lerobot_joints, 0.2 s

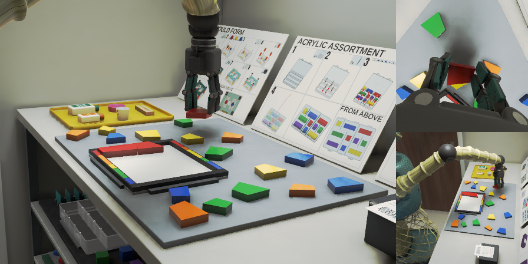R joints 126 0 31 74 -30 -59 15, 877 32 946, 2 0 -100, 34 -94 0, 52. Torso joints 559. Base. Camera -29 -915 1236, 66 70 -27, 73 -68 3
{"j1.pos": 126.1, "j2.pos": 0.1, "j3.pos": 31.5, "j4.pos": 73.7, "j5.pos": -29.7, "j6.pos": -59.4, "j7.pos": 15.3, "grip.pos": 47, "t1.pos": 558.6, "forward.pos": 0.0, "left.pos": 0.0, "turn_left.pos": 0.0}

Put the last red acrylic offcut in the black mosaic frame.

{"j1.pos": 132.6, "j2.pos": 0.9, "j3.pos": 28.1, "j4.pos": 85.6, "j5.pos": -26.6, "j6.pos": -53.5, "j7.pos": 31.1, "grip.pos": 39, "t1.pos": 558.5, "forward.pos": 0.0, "left.pos": 0.0, "turn_left.pos": 0.0}
